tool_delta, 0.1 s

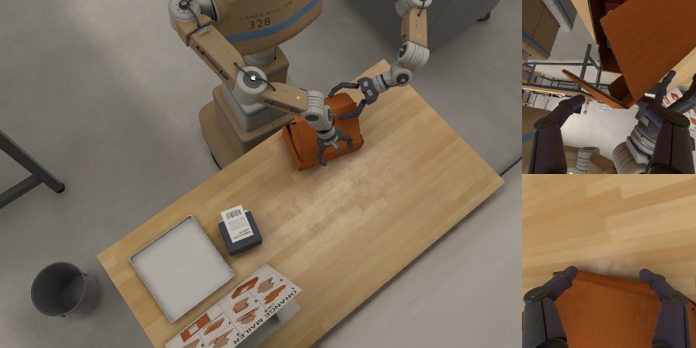R 309 1507 632, 40 90 -19, -85 28 -45, 90, tips 0 -53 146, 0 53 147. L 303 1422 784, -80 57 -21, 38 20 -90, 69, tips 0 43 146, 0 -43 147. Base. Camera 1613, 2 94 35, 100 -3 0

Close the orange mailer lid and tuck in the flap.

R494501528501501500499i500500500 L500500501500500500499t500499500i500500500 B500500500
